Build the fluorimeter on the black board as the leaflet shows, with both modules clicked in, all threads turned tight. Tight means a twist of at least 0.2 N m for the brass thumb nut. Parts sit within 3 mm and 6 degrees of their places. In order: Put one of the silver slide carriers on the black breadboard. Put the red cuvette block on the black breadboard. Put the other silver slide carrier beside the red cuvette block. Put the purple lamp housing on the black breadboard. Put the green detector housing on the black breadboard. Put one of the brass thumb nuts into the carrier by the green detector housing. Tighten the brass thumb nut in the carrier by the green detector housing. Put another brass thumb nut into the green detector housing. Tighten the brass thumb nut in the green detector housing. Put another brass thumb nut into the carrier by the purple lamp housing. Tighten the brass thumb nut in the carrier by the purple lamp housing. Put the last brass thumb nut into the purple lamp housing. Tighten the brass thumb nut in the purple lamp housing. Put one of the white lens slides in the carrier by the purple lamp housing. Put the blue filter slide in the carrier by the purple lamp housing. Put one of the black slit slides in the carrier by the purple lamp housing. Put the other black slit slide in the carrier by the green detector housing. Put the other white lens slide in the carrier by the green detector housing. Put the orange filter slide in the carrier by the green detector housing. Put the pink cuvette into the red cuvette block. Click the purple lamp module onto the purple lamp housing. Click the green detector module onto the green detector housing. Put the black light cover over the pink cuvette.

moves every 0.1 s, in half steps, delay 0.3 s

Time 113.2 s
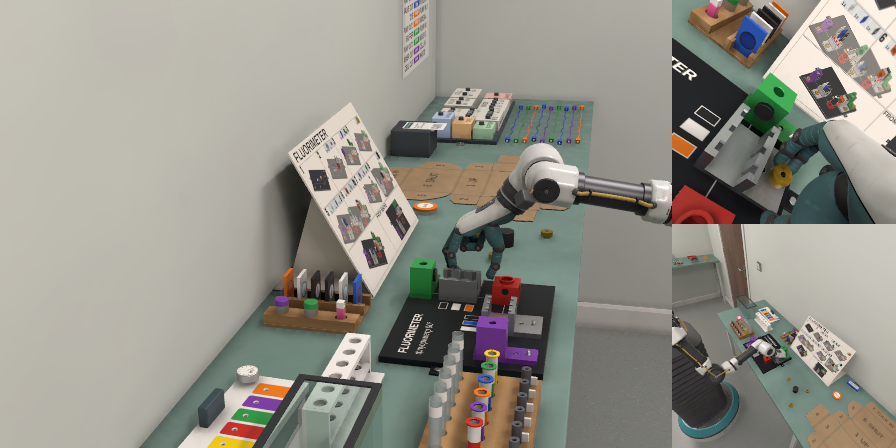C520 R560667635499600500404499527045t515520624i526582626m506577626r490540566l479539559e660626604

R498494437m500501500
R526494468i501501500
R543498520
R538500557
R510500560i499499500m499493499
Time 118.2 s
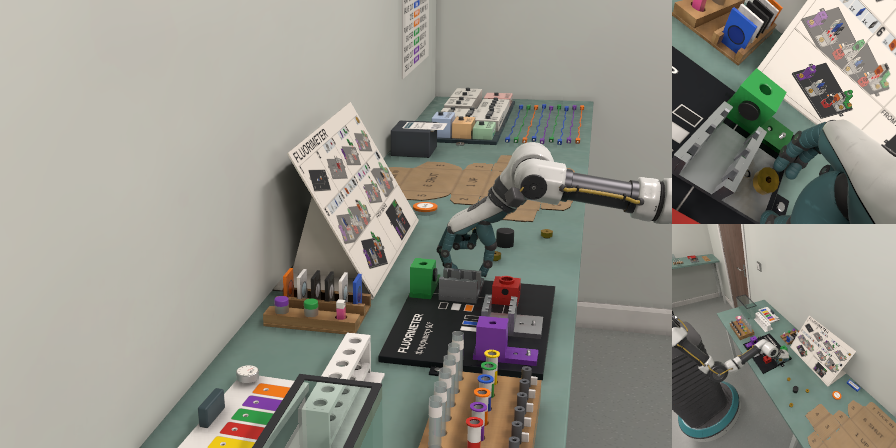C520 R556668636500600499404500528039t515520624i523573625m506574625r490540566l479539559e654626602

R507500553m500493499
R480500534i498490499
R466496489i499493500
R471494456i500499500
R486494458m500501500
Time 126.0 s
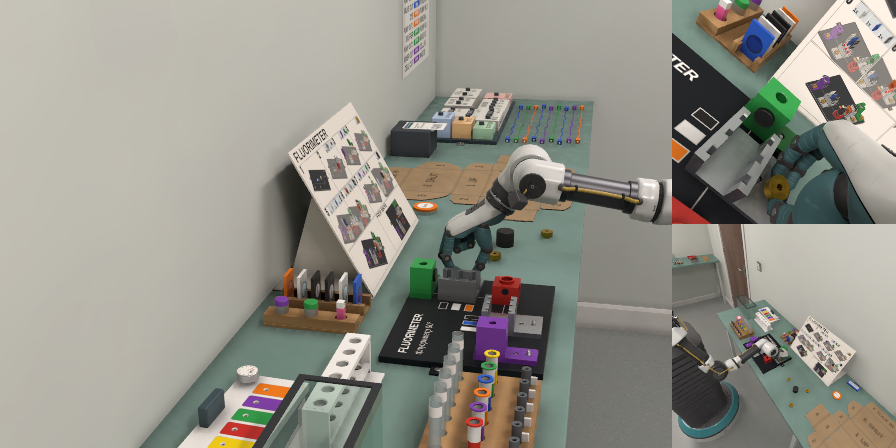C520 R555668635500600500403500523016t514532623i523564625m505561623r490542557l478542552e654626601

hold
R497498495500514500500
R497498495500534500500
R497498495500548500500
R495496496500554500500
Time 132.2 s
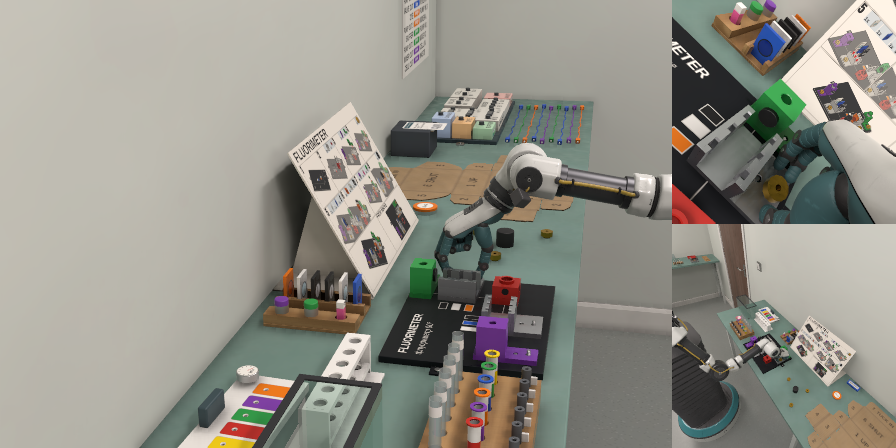C520 R555668636500600500400500505033t518524624i524574625m506569625r490540563l478539557e653623605

Rt499489502i501502501m501508503r500500502l500500502
Rt499488502m501509503r500500502
R501498497500500500500m500503501r500500501l500500501
Rt499499500i500499500m500499500
Rt500507500i500495500m500494500
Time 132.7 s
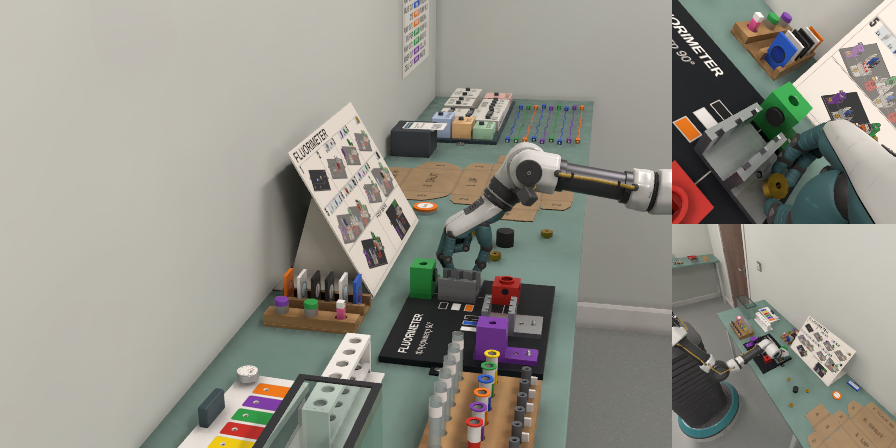C520 R555668636500600500400500498024t515528624i524568625m506566625r490540565l479539558e653623606

R501498497
R500498496i499495500m500494500
R499500494t500506500i499500500m500494500
Rt500506500m500494500
Rt501503499i500497499m500498499
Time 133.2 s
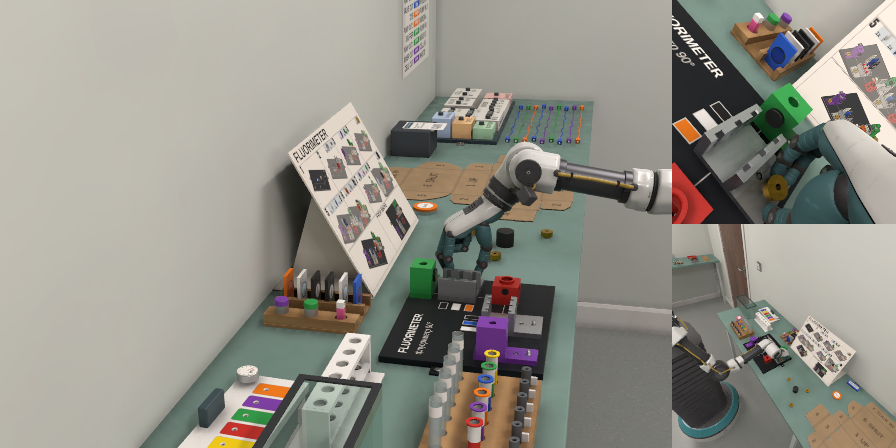C520 R555668635500600500400500498023t515527625i524566626m507565626r490540566l479539559e653623606

Rt502514495i499492498m499494496r500500498l500500499
Rt503524491i499487496m499489494r500500497l500500497
R500498496500512500500t504529488i498485495m499486493l501500497
R500498496500530500500m500488494r500500497
R499498494500546500500m500489495r500500497l501501498
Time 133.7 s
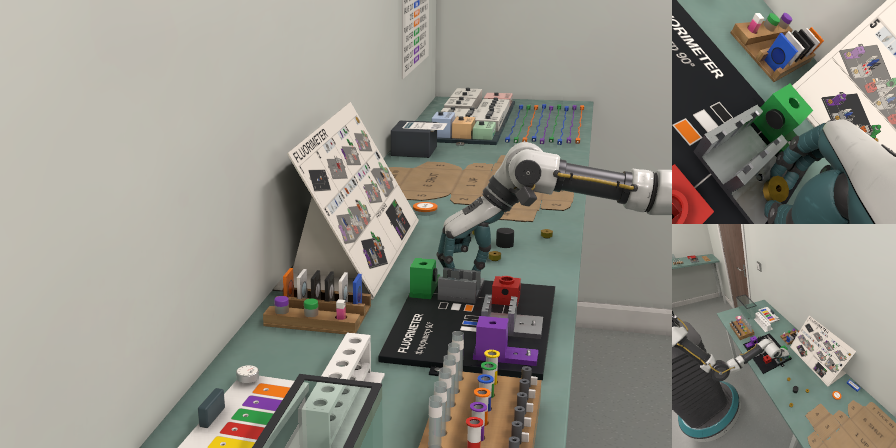C520 R555668635500600500400500498017t514530624i524564625m506561625r490541565l479539559e653623605

R500498496500554500500l500500498
R500498496500544500500t507527489r499500497l500500498
Rm499488494l500500498
R500496496501508502500t511527489m499487494r500501497l500501498
hold
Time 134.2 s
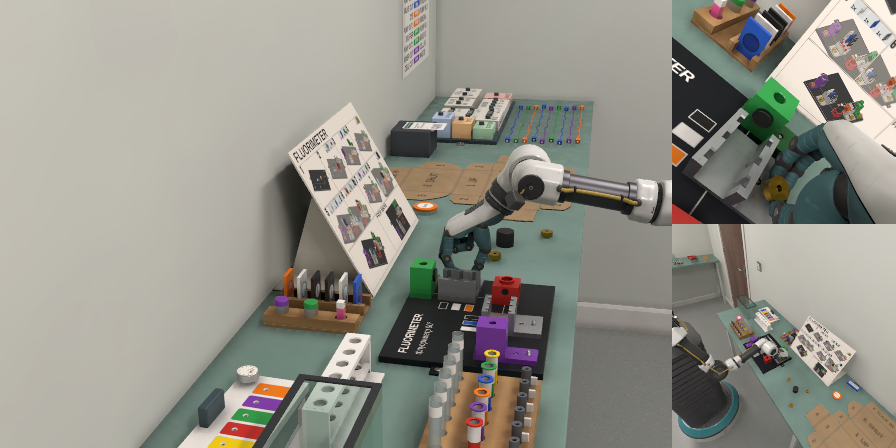C520 R555668635500600500404500526014t510532624i524562625m507560625r491540561l479540555e653626601

hold
R500496496500520500500t513527489r500501498l500501498
R500498496500540500500
R500498496500554500500
R500496496500552500500t515527489i497486495r499501499
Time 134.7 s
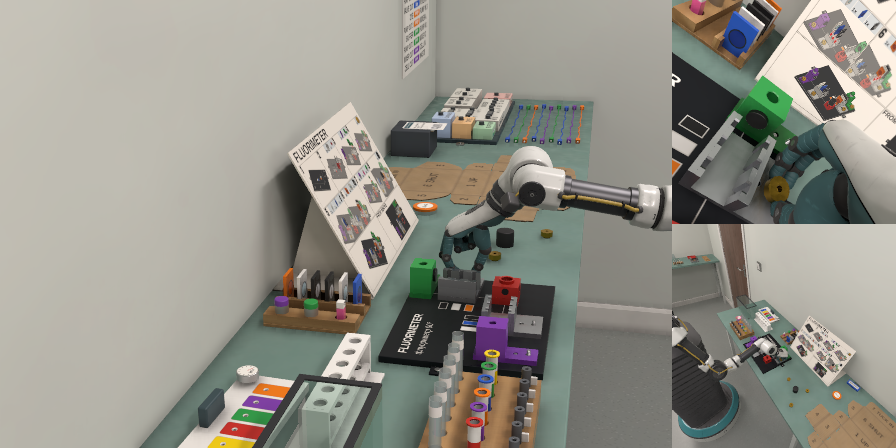C520 R555668635499600500405499532014t509532623i524562625m507561625r490541558l479541552e653627599

R499496494500538500500
Ri497485495m499491496
Rt516526489i496484494r500501500
hold
hold
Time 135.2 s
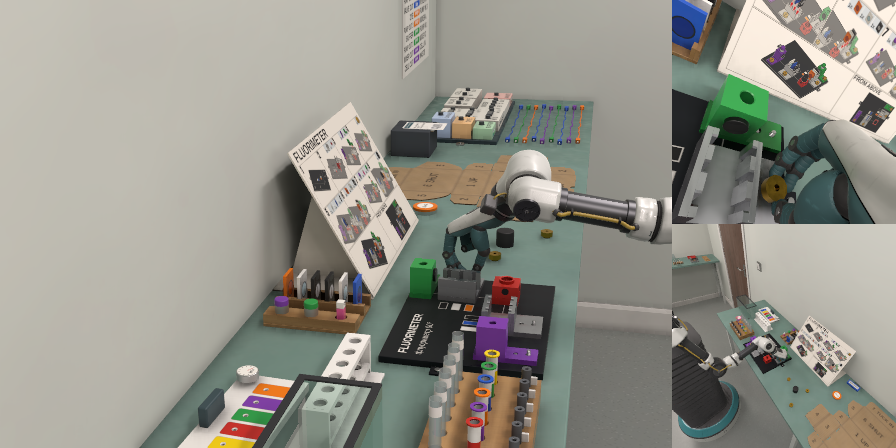C520 R556668636500600501422499562011t509534623i525562625m507557624r490542556l478541551e650630593

R497496495t509513496i499491497m500496498
Rt500501500i501500500m500501500r500499500
R496496497t500498500i501502500m500503500
R498496496498494501500t501496500i500504500m500504500
R498498496497464499500t503493500i500507500m500508500r500499502l500499501
R499498498500428500500t506493501i499507500m500510501r500497503l501498505
R500498500500404500500t506495501i499504500m500509501r500499506
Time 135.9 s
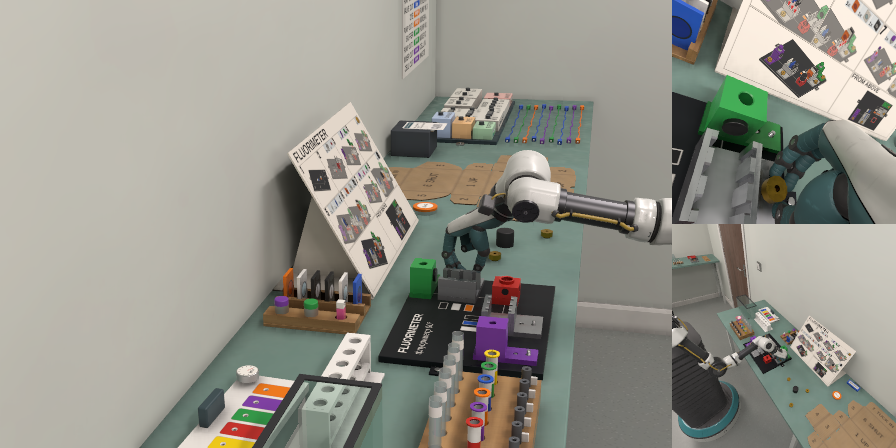C520 R555668635500600500422499563015t507531623i525564625m506559624r490542556l478541551e650630592

R503496501500402500500t504498501m500503501
R503496501500434500500t502499501i500499501r500500503l500500502
R502496499501468502500t501505500i500499500r500500504l500500504
Rt501515496i499494498m500494498r500500502l500500502
Rt501523493i499490497m499490497r500501498l500501498
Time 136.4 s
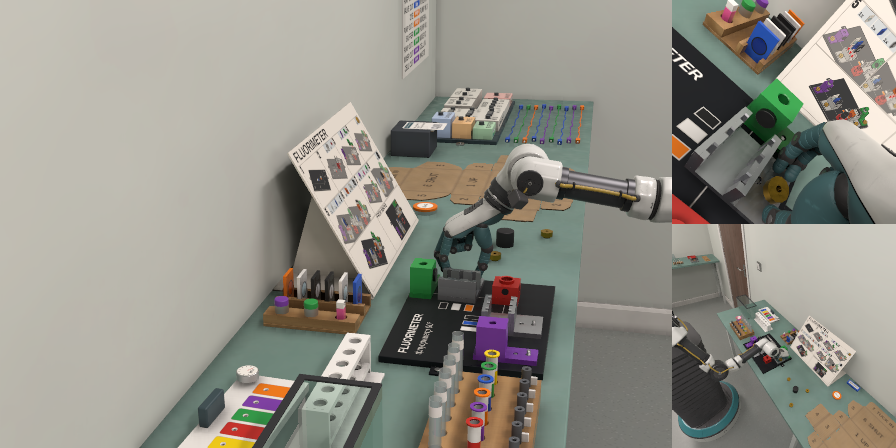C520 R555668635500600500400500509031t515525624i524571625m506570625r490541562l479539556e653625603

Rt499495501i500500501m500501501r500500502l500500501
Rt500494501i501504501m500499502
R498496496t501506499i500498500m500499500r500500502l501499502
Rt502523493i499490497m500490496r500500497l501500498
R500498496t503532487i498484495m499486493r500500497
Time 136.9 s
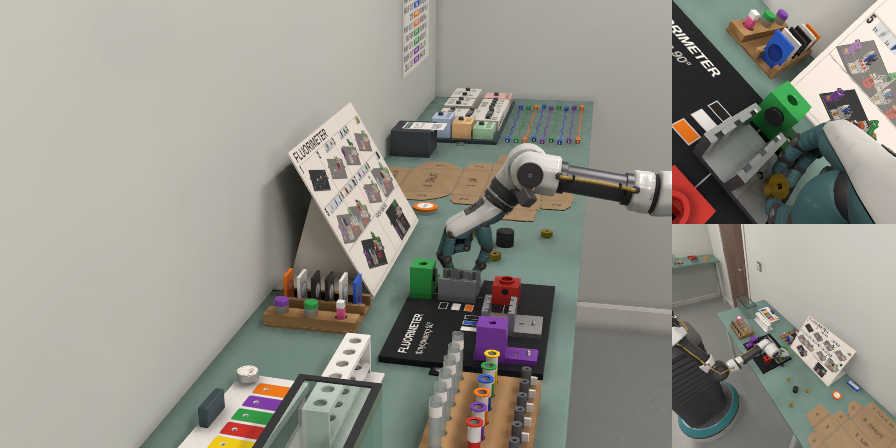C520 R555668635499600500400499502021t515530624i523567625m506565624r490540564l478539558e653623605

R499496494m499489495r500500497l501500497
R497496495t504529487i498485495m500488495r500500497l501500498
Rl500500498
Rt505528488r500500497l500500498
R497496495500510500500l500500498
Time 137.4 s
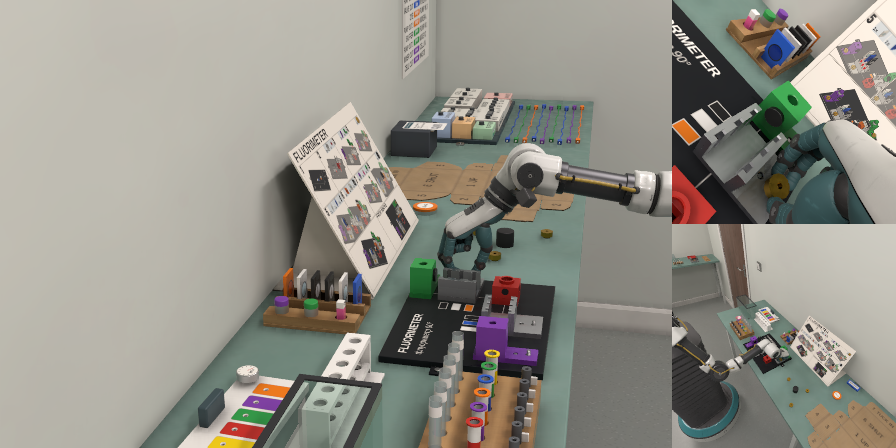C520 R556668635500600500400500502015t514533623i524565624m505561623r490540562l479539556e653623605

R497496495500530500500r500501497l500501498
R498496492498546501500
R496496493498554501500
R497496495500544500500t507529487i498487496r499501498l500501499
R497496495500526500500
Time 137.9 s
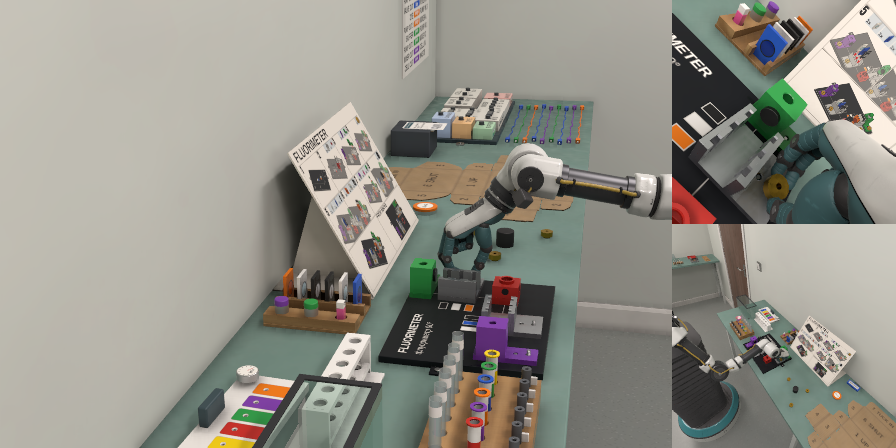C520 R555668635500600500401500512015t513533623i524564624m507560623r490541558l479540553e653624604

R498496496t511529487l500501499
Rt513529487m498487494r500502499
hold
R498496496500504500500
R497496495500520500500
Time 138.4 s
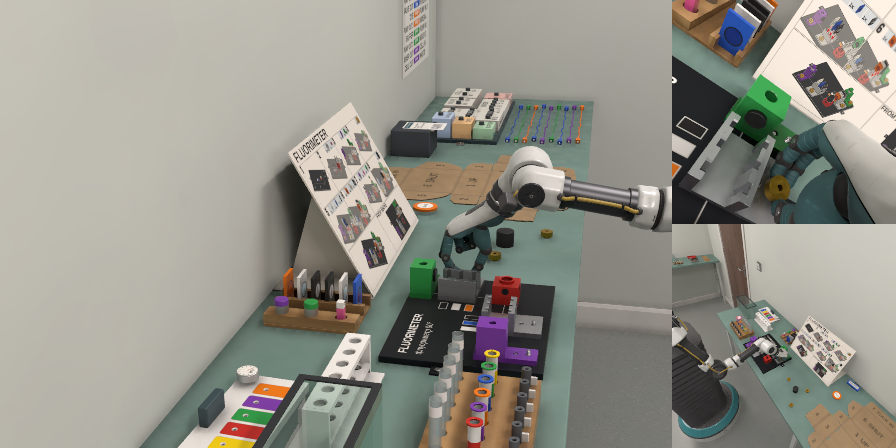C520 R555668635500600500406500535014t509533623i524563624m507562624r490542556l478541551e653627599

R495496496500540500500t513529487i496486495m501491496
R495496496501552502500
R496496493501552502500
R495496491501536502500t514529487m499494497
hold
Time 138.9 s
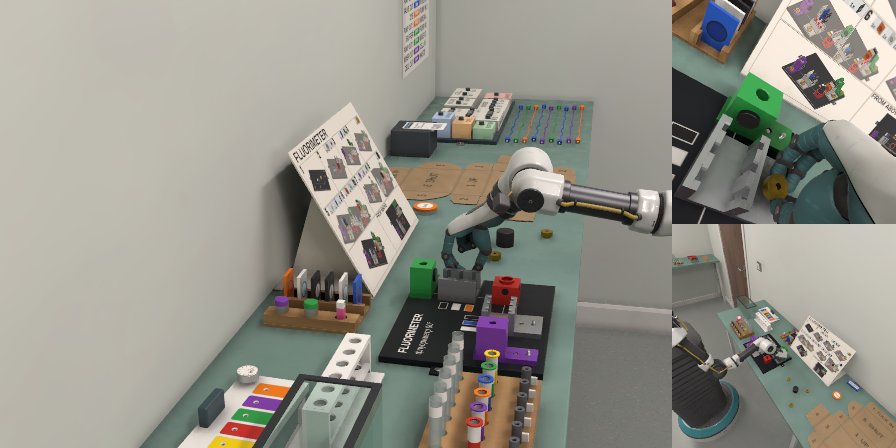C520 R556668636500600500413500549012t511534623i524564624m506557622r490543556l478542551e652628597

R491496491498506501500t515528487i498484494m500497499
R491496491i498483494m501500500
hold
R492496493t508514495i499491498
R491496496t500499500i501500500m499499500
